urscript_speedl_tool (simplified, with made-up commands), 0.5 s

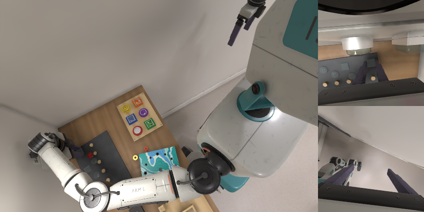R 360 612 634, 0 100 0, 70 0 71, 128. L -462 810 100, 0 100 0, -55 0 83, 29. Base. Camera 835, -6 92 39, 100 6 0

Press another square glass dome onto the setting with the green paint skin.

right: speedl(in_tool([0.000, 0.000, 0.000, 0.00, 0.00, 0.00]), a=5)
right: rq_move(0)
left: speedl(in_tool([-0.027, -0.006, -0.075, 0.00, 0.00, 0.00]), a=5)
left: rq_move(215)
set_base([0.000, 0.000, 0.000])
